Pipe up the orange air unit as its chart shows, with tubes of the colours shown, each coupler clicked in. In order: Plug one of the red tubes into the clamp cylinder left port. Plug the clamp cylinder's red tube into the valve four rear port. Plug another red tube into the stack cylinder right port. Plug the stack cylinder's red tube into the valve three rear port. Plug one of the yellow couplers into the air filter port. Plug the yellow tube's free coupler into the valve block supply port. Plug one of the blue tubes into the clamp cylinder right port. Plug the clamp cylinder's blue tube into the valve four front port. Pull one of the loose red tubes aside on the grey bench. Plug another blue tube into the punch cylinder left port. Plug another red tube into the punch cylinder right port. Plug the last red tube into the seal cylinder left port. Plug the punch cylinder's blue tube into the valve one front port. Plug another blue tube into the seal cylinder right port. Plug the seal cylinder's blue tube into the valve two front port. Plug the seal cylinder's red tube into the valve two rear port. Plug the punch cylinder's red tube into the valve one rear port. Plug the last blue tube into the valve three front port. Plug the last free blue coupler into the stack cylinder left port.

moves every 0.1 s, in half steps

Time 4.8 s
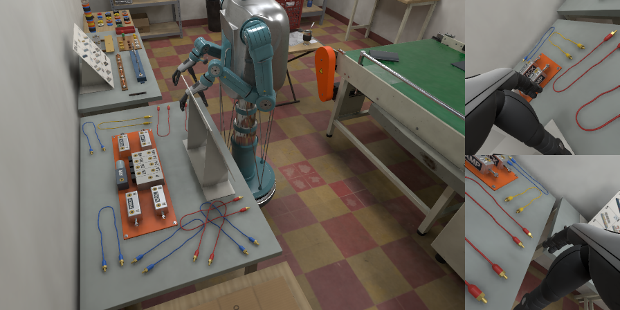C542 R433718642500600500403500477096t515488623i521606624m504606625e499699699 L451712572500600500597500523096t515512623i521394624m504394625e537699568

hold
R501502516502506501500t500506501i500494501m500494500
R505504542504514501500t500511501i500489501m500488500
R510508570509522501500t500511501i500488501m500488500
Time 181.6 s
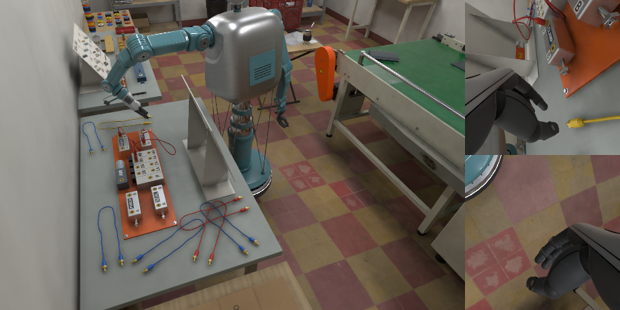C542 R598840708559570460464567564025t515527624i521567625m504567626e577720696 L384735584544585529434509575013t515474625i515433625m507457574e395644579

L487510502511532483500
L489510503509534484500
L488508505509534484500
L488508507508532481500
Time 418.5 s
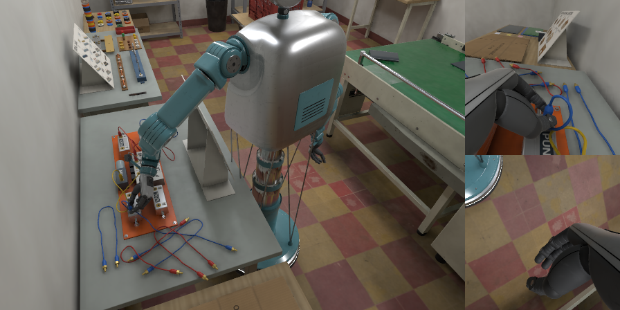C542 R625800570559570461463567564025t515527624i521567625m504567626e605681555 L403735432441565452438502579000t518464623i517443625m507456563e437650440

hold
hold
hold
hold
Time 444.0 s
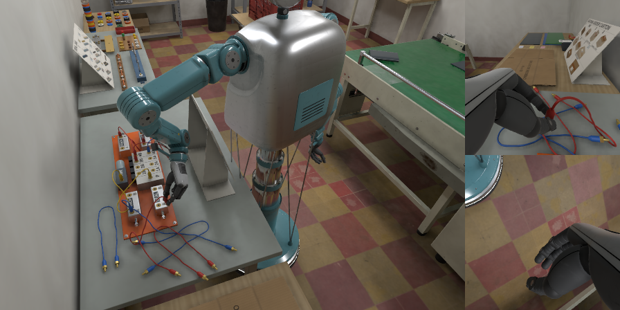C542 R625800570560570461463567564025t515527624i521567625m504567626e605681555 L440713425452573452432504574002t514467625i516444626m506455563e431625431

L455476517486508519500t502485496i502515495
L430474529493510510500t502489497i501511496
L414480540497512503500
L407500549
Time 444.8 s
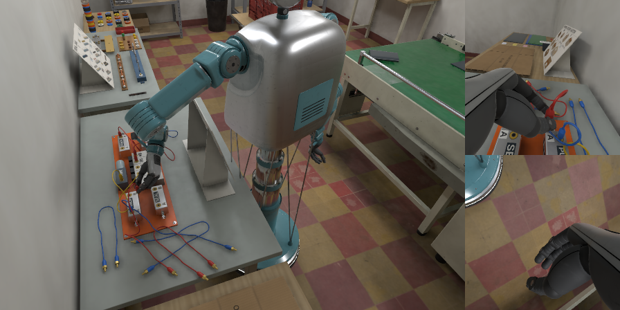C542 R625800570560570461463567564025t515527624i521567625m504567626e605681555 L410717441442566451438503578002t514467625i516443627m506455564e432640438

L480552523t502483494i503518493
L492528512t502481494i503519493e502522520
Lt503480493i503520492
Lt503485496i503515495
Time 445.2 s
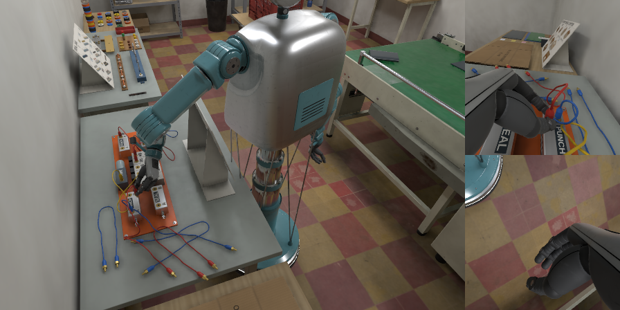C542 R625800570560570461463567564025t515527624i521567625m504567626e605681555 L407724445442565452438503579002t514467625i516444626m506455563e433646442

L500502500t503489497i502511496
hold
Lt502489497m500500501
hold
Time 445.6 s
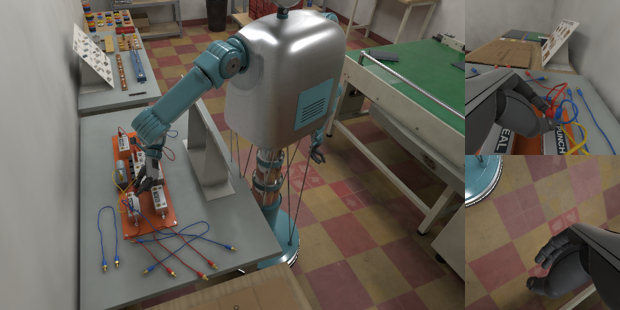C542 R625800570560570461463567564025t515527624i521567625m504567626e605681555 L407724445442566452439503579002t514467625i516444626m506455563e433646442

hold
L497508501502500501500
L495518503
L489522507504500499500
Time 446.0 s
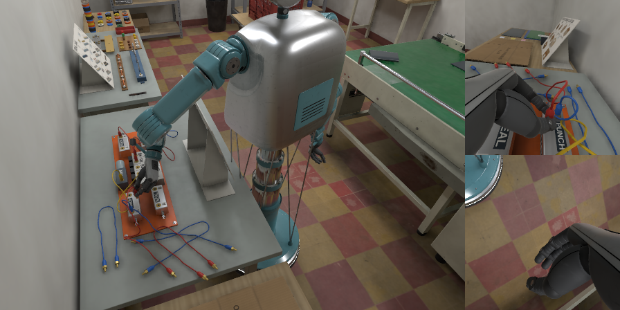C542 R625800570560570461463567564025t515527624i521567625m504567626e605681555 L407727445442566453439502579002t514467625i516443626m506455563e433647443

L483522514
L475516519
L472508523e487508527
L470502524
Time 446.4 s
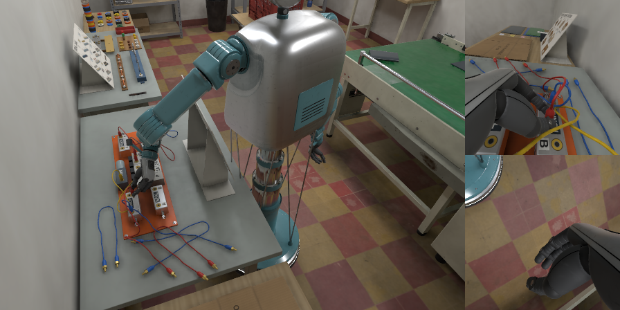C542 R625800570560570461463567564025t515527624i521567625m504567626e605681555 L401730449442567453439501579002t514467625i516443626m506455563e433650447

L469500524
L475500519
L483500514
L492498506
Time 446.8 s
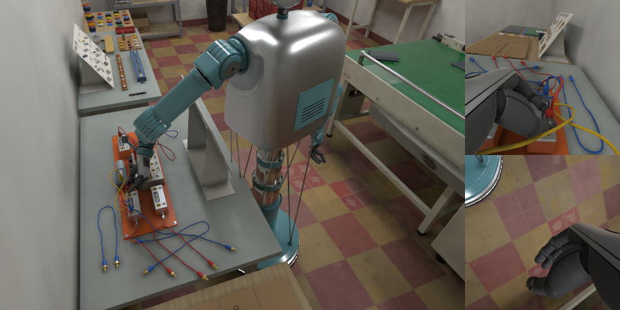C542 R625800570560570461463567564025t515527624i521567625m504567626e605681554 L397730453442567454438501579002t514467625i516443626m506455563e432651451

L497500501
hold
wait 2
Lt502488497i502512496m500500499
hold
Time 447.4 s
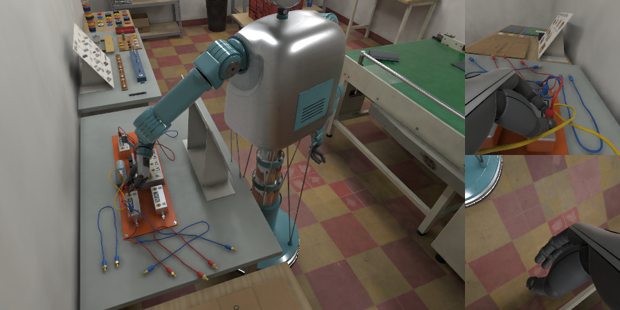C542 R625800570560570461463567564025t515527624i521567625m504567626e605681554 L397730453442567454439501579002t514467625i516443626m506455563e431652452

L499500502498500499500
hold
hold
hold
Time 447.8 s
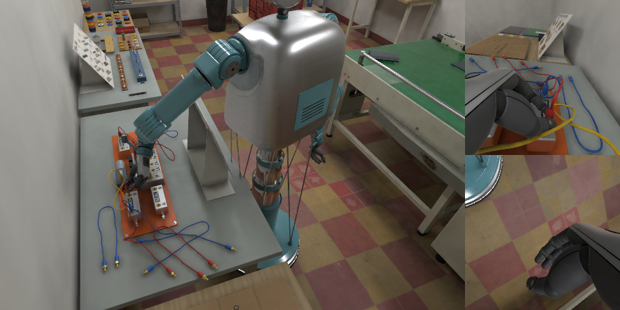C542 R625800570560570461463567564025t515527624i521567625m504567626e605681554 L396730453442567453439502579002t514467625i517443626m506455563e432652452

hold
hold
hold
hold
L501502498502500501500
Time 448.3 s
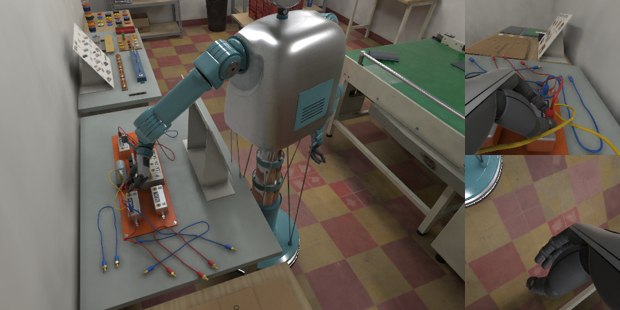C542 R625800570560570461463567564025t515527624i521567625m504567626e605681554 L397730453442567453439502579002t514467625i517443626m506455563e432652452

L501504498
L500508500502500501500
L500510500
L500510500
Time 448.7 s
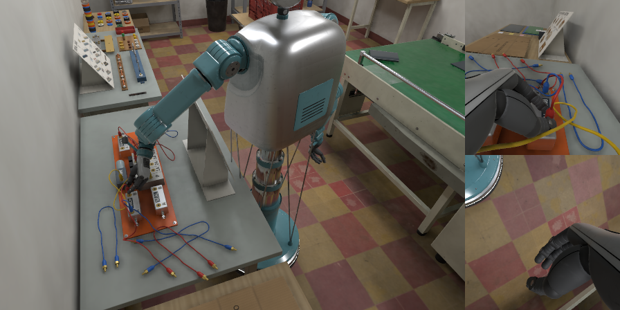C542 R625800570560570461463567564025t515527624i521567625m504567626e605681554 L397731453442567454439501579002t514467625i517443626m506455563e432652452

L500508500
L499508502
L499508502t501487496i501513496
L497510501t501485495i502515495
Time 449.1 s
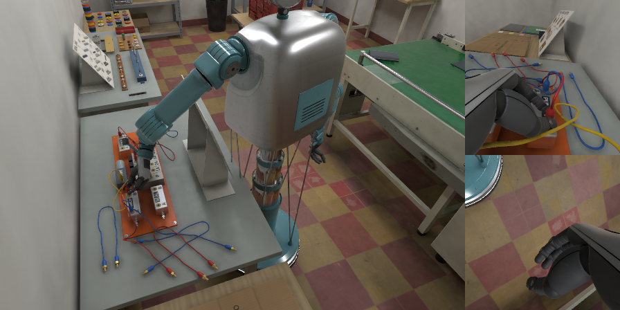C542 R625800570560570461463567564025t515527624i521567625m504567626e605681554 L397732453442567454438501579002t515467625i516443626m506455563e432653453

L498510499t501484495i502517494
L500508500t502482494i503519493
Lt502481493i504520492
Lt502479493i504522491
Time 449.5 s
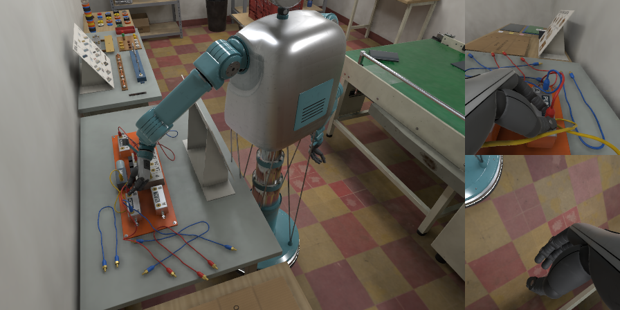C542 R625800570559570461463567564025t515527624i521567625m504567626e605681554 L397733453442567454439501579001t516466625i519443627m506455563e432654453

hold
hold
hold
hold
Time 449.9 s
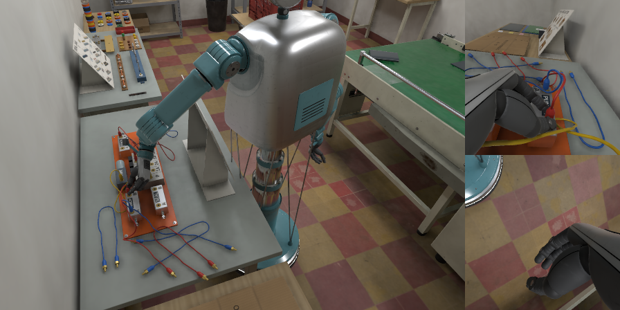C542 R625800570559570461463567564025t515527624i521567625m504567626e605681554 L396733453441567454439501579001t514466625i517444627m506455563e432654453

hold
Lt502481494i502519493m500500501
Lt501491497i500507497m500501505
Lt501503499i499494499m500502508
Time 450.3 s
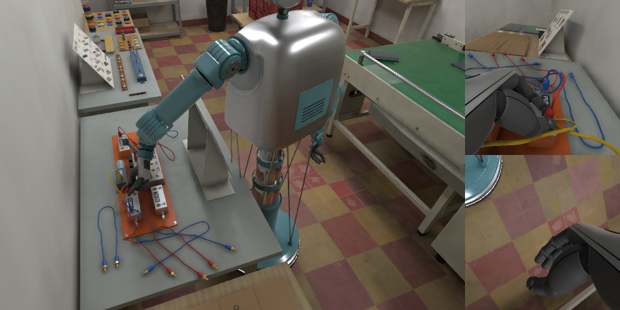C542 R625800570560570461463567564025t515527624i521567625m504567626e605681554 L396733453441567454439501579002t514466625i517443627m506456564e432654453

Lt501507499i498489499m500500506
Lt500508500i498490499m500500504
Lt500506500m500500502
L499500502t500502500i500498500m500500502
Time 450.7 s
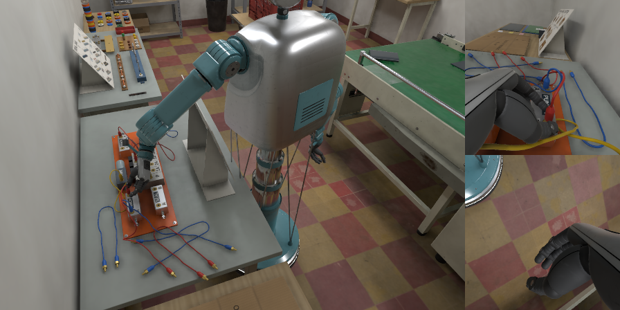C542 R625800570560570461463567564025t515527624i521567625m504567626e605681554 L396734453442567454439501579014t515473624i515433625m506457571e433654453

Lm500500502
Li500501500m500500502
Lm500500502
hold
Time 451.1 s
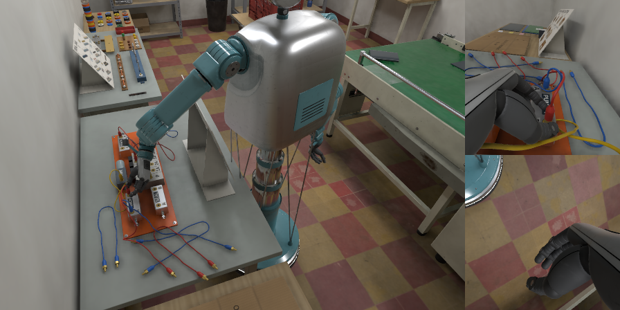C542 R625800570560570461463567564025t515527624i521567625m504567626e605681554 L396734453442567454439501579014t515474624i515433625m506457573e433654454

hold
hold
L499502497
L497504497
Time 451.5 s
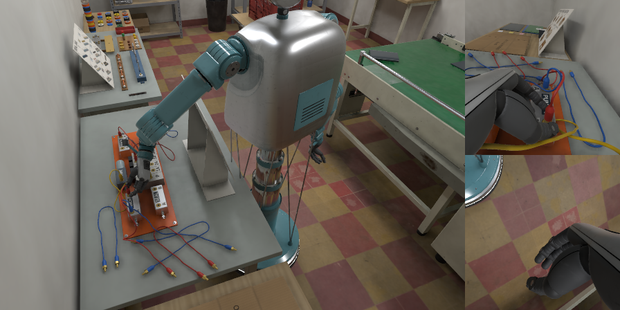C542 R625800570560570461463567564025t515527624i521567625m504567626e605681554 L396734453442567454439501579014t515474624i515433625m506457574e433654454

hold
hold
hold
L499496497t500496500i500505500
L499494497
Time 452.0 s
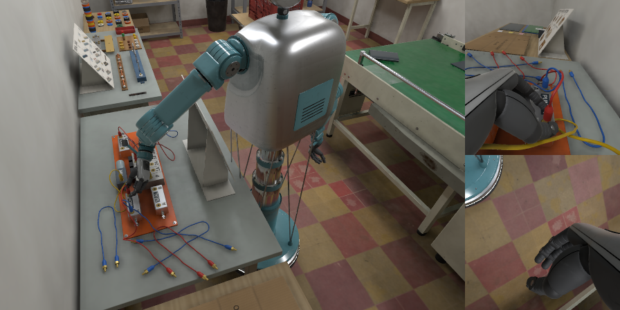C542 R625800570560570461463567564025t515527624i521567625m504567626e605681554 L396734452442567454439501579011t515472624i515435626m506457574e433654454

Lt500496500i500505500
Lt500496500i501506500
Li501505500
Lt500497500i501506500
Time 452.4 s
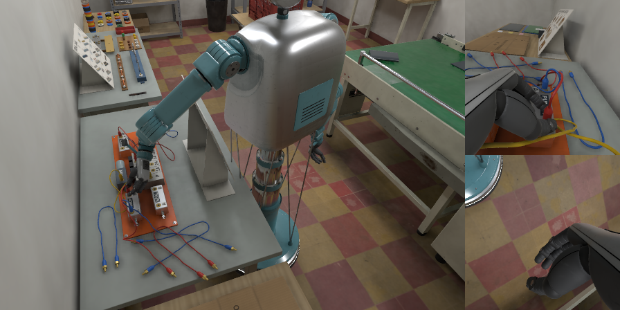C542 R625800570560570461463567564025t515527624i521567625m504567626e605681554 L396733452442567454439501579004t515468624i516441626m506457574e432654453

Lt500501500
Lt501487496i502515495m500500499
Lt503472489i505528486m500500497
Lt505462482i508536478
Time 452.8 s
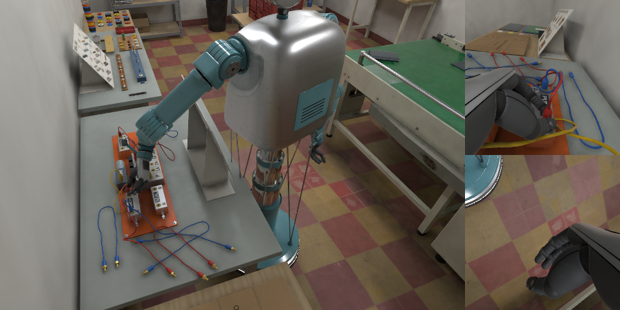C542 R625800570560570461463567564025t515527624i521567625m504567626e605681554 L396734452442567454439501579001t515466624i516445625m506457572e432654453

L499504502m500500497
L501506503m500500497
L501506503t505464482m500500497
Li508535479m500500497
L499506502
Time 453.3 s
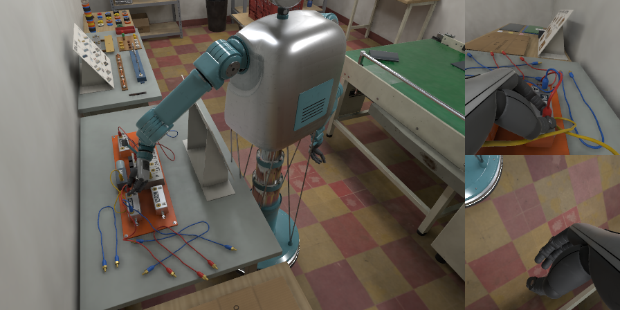C542 R625800570560570461463567564025t515527624i521567625m504567626e605681554 L396734452441567454439501579000t515465624i516445625m507456568e432654454

Lt505463482i508536479m500500497
hold
L501508503i508536478m500500497
L501512503
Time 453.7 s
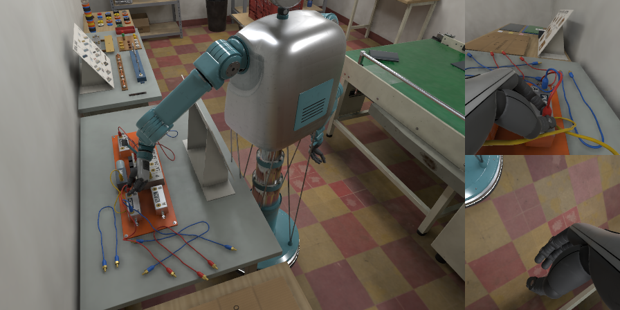C542 R625800570559570461463567564025t515527624i521567625m504567626e605681554 L396734453441566454439501579000t516465624i516444626m507456565e432654454

L501514503
L499516504i508538478m500499498
L501518504
L501518503
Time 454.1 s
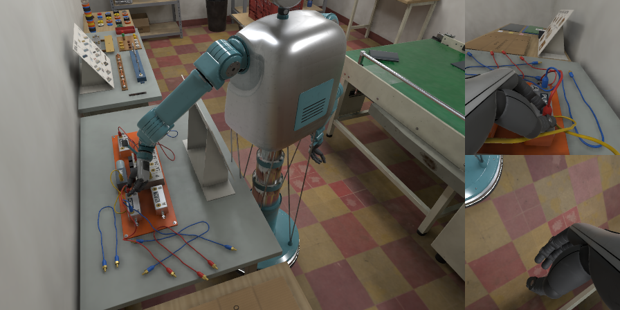C542 R625800570559570461463567564025t515527624i521567625m504567626e605681554 L396735453441566453438501579000t517464624i516444626m507455563e433655455

L501516503
hold
L501510504
L500510506
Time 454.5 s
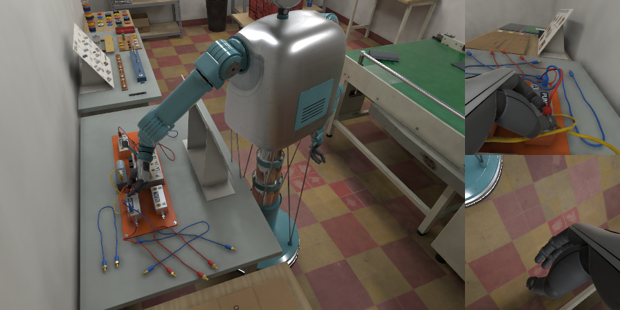C542 R625800570559570461463567564025t515527624i521567625m504567626e605681554 L395735453441566453438501579000t517464624i516444626m507455562e433656455

hold
hold
L501508503
L500504500
L501502498
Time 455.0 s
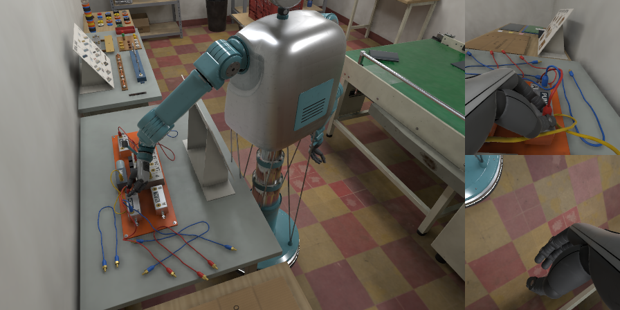C542 R625800570559570461463567564025t515527624i521567625m504567626e605681554 L395735453442567454439501579000t516464624i516444626m507455562e433655455

L500500500
Lt502474489i505529485m500500502
L500502500t500493497i501507495m500501507
Lt499507500i499491499m500501510
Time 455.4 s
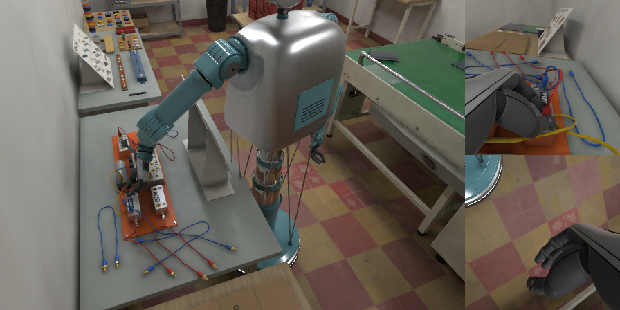C542 R625800570560570461463567564025t515527624i521567625m504567626e605681554 L395735453442567454439501579000t516465624i516443626m507456565e433655455

Lt499509500i498489499
Lt499510501i499489500m500500505
L502498501t500506501i500495501
L507490504t500501500i500499500
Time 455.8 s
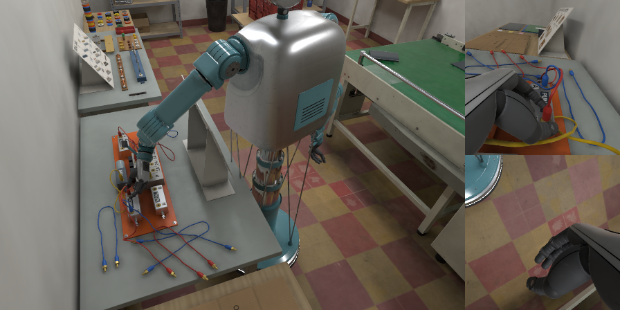C542 R625800570560570461463567564025t515527624i521567625m504567626e605681554 L396735453442567454439501579015t515474624i515432625m507456574e433655455

L515480511t500499500i500501500e491484495
L525464520e483472493
L530456526i500501500e481470492
L522468517
